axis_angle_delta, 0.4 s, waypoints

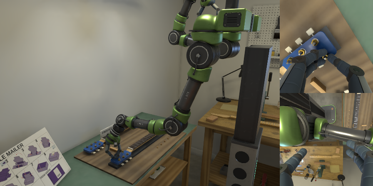R 221 -274 1747, -17 4 -98, 99 0 -17, 90, tips 0 -54 146, 12 53 147, -12 53 147. L 578 260 927, -3 -1 -100, 69 72 -3, 1, tips 0 11 145, 12 -7 146, -12 -8 146. Base. Camera -215 1189 1672, 53 -81 -27, -84 -55 1

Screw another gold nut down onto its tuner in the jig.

right position: 0.0 0.0 0.0; rotation: -0.10 -0.99 -0.04 0.1; gripper: 9.0; thumb: 0.0 0.0 0.0; index: 0.0 0.0 0.0; middle: 0.0 0.0 0.0
left position: 0.1 0.0 0.1; rotation: 0.01 -0.05 -1.00 31.9; gripper: 0.2; thumb: 0.0 0.1 0.0; index: 0.0 -0.1 0.0; middle: 0.0 -0.1 0.0
base: 0.0 0.0 0.0
